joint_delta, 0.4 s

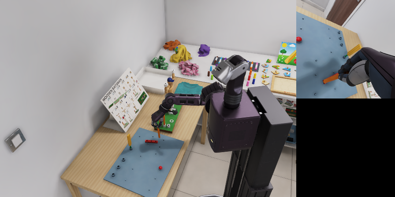R joints -27 39 27 109 63 -62 -31, 328 -380 165, 0 0 -100, 94 33 0, 0, tips 13 30 104, 19 38 104, 5 48 105, -8 36 47, -18 35 43. Torso joints 792. Base. Camera 392 758 1335, -1 -77 -63, -99 8 -8

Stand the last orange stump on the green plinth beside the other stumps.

R422563607343741450171500t498511496i499497498m500491496r500499500l500500500 B500500500
